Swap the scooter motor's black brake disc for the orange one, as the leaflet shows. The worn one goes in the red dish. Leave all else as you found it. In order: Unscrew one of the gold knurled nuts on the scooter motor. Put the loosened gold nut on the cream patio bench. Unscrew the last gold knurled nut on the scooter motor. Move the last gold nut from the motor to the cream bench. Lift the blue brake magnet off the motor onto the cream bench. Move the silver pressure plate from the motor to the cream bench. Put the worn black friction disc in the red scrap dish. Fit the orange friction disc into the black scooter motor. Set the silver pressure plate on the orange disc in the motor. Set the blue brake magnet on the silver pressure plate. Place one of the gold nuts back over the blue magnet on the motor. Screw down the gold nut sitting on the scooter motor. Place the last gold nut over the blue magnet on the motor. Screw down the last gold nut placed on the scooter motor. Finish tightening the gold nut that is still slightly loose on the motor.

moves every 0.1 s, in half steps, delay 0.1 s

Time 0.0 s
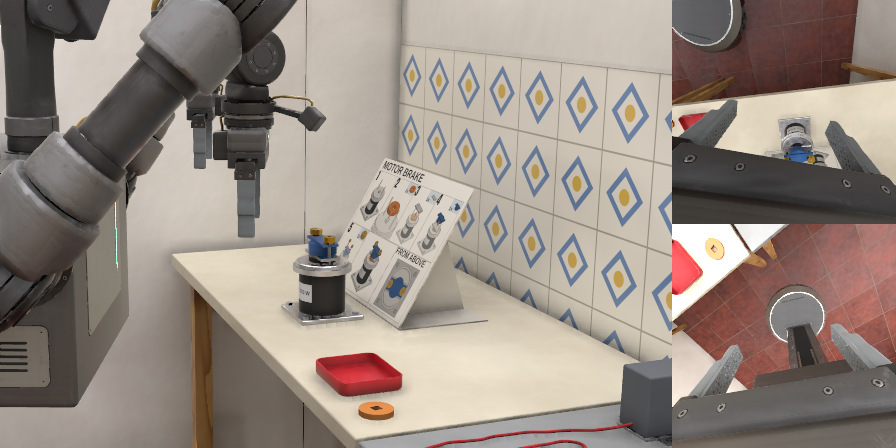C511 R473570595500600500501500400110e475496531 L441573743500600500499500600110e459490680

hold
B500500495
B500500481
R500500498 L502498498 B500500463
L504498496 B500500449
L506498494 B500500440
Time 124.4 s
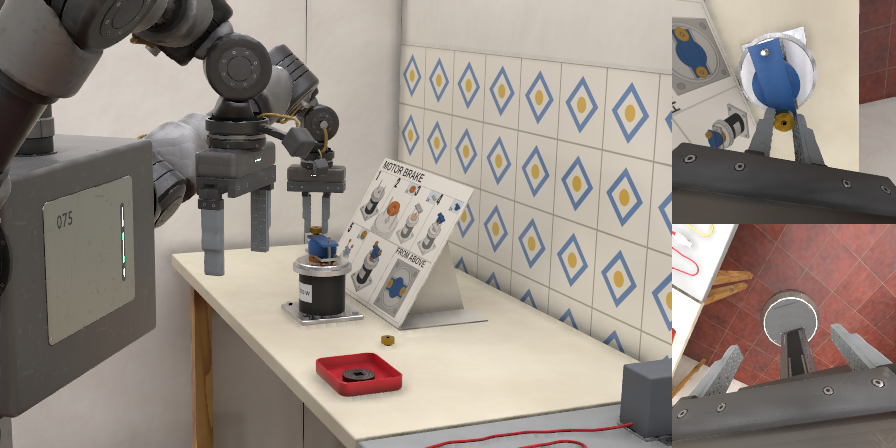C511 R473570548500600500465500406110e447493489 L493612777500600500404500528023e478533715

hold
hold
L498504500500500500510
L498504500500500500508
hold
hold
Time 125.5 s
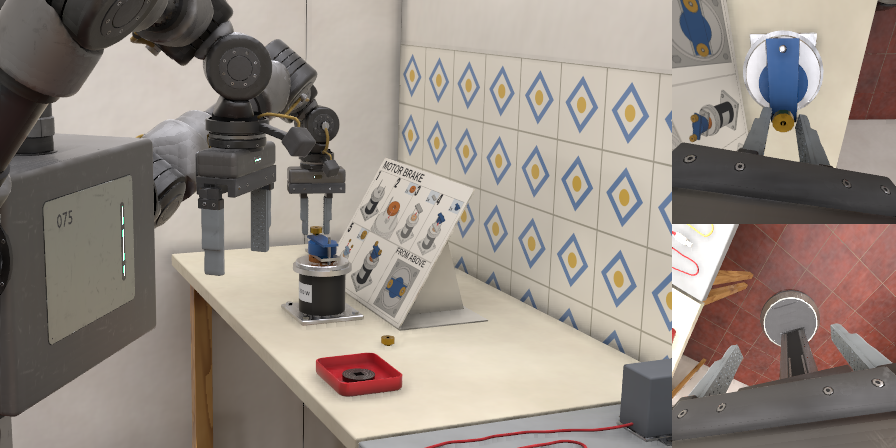C511 R473570548500600500465500406110e447493489 L493612777500600500406500467031e477529714

L500500500500386500500
L500498500500388500500
L500498500500388502500
L500500500500386502500
L500500500502386500500
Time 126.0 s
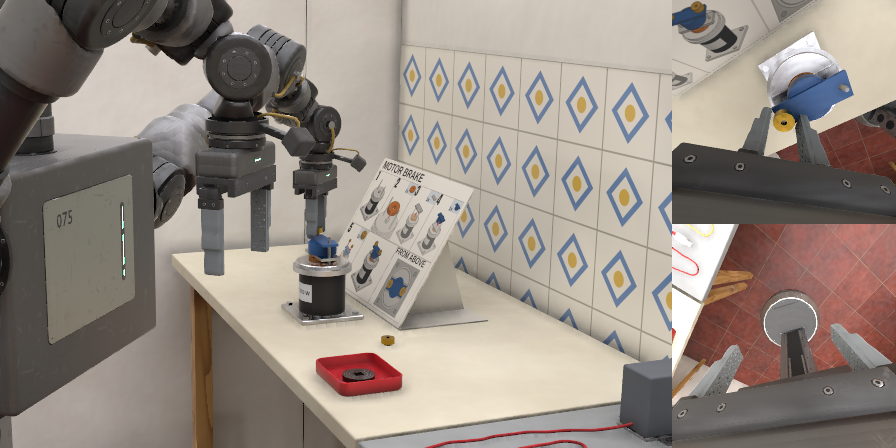C511 R473570548500600500465500406110e447493489 L493612777500600499484499401031e473523714

L500498500502386500500
L500498498500388500500
L500500498500388500500
L500500500500386502500e494496498
L500500500500388502500e504502498
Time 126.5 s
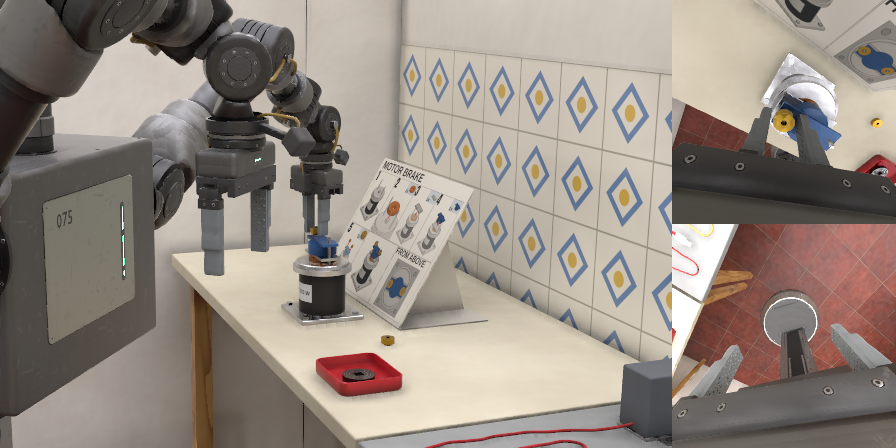C511 R473571548500600500465500406110e447493489 L493612777500600500579500439031e469520714

L500500500500388500500e504502498
L500498500502388500500
L498498500500384500500e498498500
L500498498500384500500
L500500500500388500500e502500500
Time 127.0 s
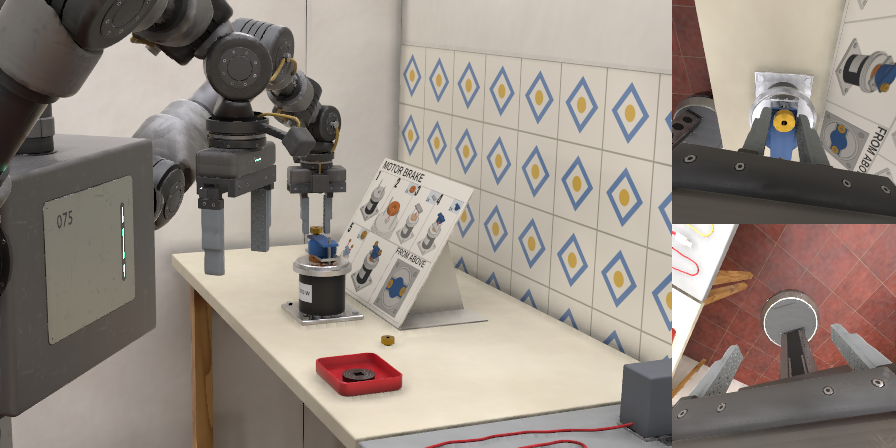C511 R473570548500600500465500406110e447493489 L493612777500600500591500541031e468520714

L500500500500388500500e504502500
L498500500500386502500e502502500
L500500498500412500480
L500500498500458500500
hold
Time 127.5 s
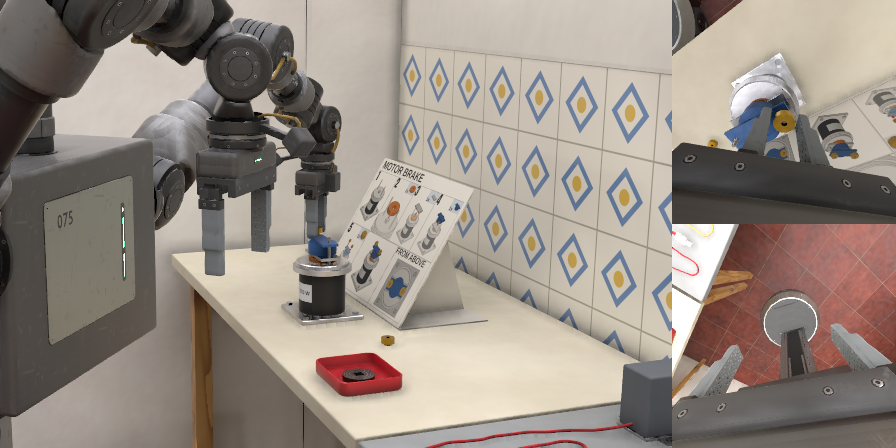C511 R473571548500600500465500406110e447493489 L493612777500600501533500595024e468520714

hold
hold
hold
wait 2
L500500500500548500500
L500500500500596500500
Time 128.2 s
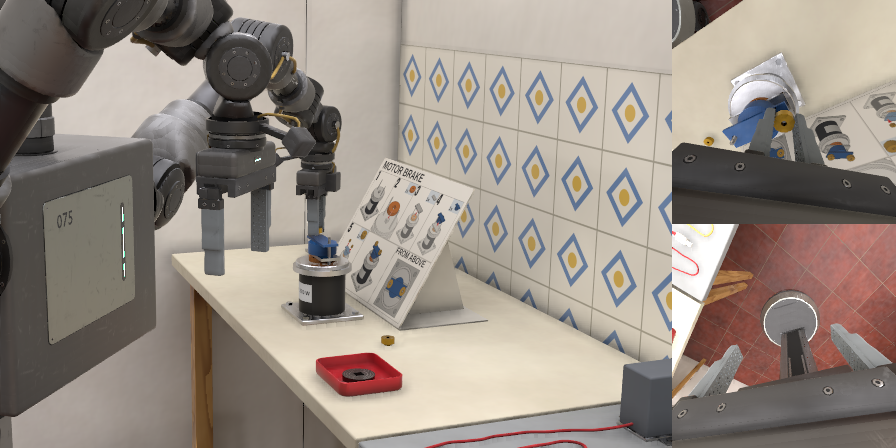C511 R473570548500600500465500406110e447493489 L493612777500600500545500589023e469520714

L500500500500612500500
L500500500500614500500
L498500500500614500500
L498500500500612500500
L498500500500612500500
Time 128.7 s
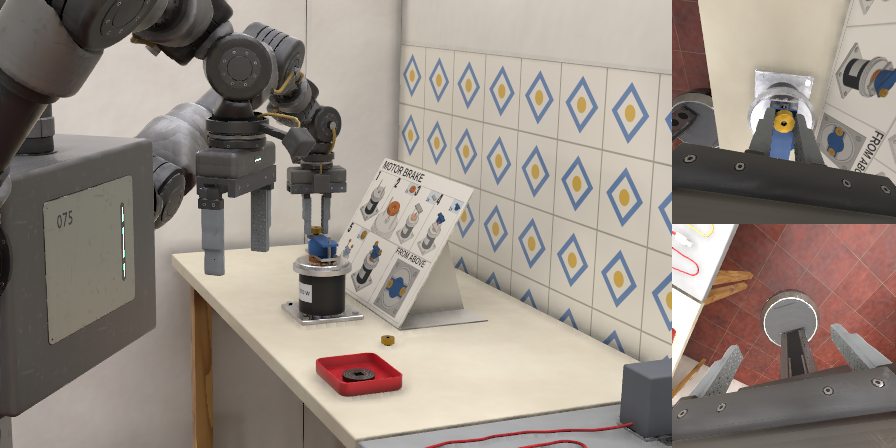C511 R474571548500600500465500406110e447493489 L493612777500600500600500504023e474524713

L498500500500612500500
L498500500500612500500
L498498500500612500500
L498498500500612500500
L498498500500612500500
